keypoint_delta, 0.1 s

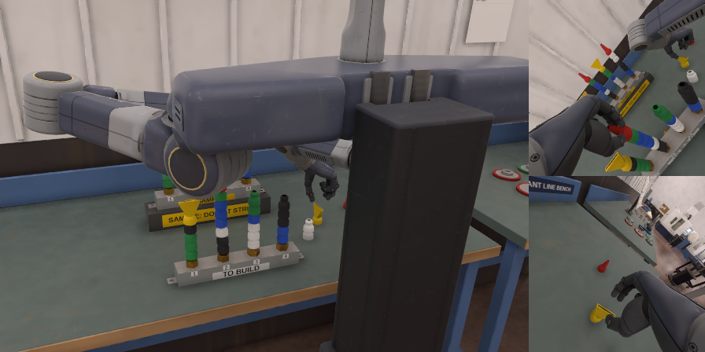R 180 614 1270, 5 100 3, 92 -6 38, 33, tips 15 23 124, 24 70 125, 6 70 125, -10 40 66, -21 39 59. L -90 441 1001, -15 98 12, 9 13 -99, 11, tips 13 -32 124, 24 -56 125, 6 -60 126, -10 -41 61, -22 -40 55. Base. Camera 1555, 1 40 92, 100 -2 0

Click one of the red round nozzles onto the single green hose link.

R500500500496501499504501502t500500500i500500500m500500500r500500500l500500500 L500500500499499511501501490t501487497i498507498m500508497r500500498l500499498 B500500500
